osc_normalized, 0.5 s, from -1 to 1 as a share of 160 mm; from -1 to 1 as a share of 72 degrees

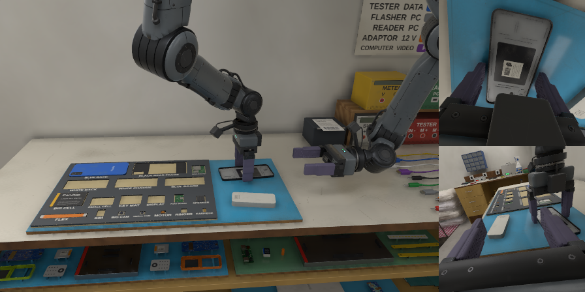R 125 -104 98, 37 93 0, 93 -37 0, 87. L 270 -12 24, 0 -1 -100, -96 28 0, 83. Base. Camera -499 472 499, 81 -42 -40, -46 -89 1

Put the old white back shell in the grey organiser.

[0.000, 0.000, 0.000, 0.000, 0.000, 0.000, -0.86, -0.142, 0.062, 0.106, 0.006, -0.001, -0.034, -0.24, 0.000, 0.000, 0.000]
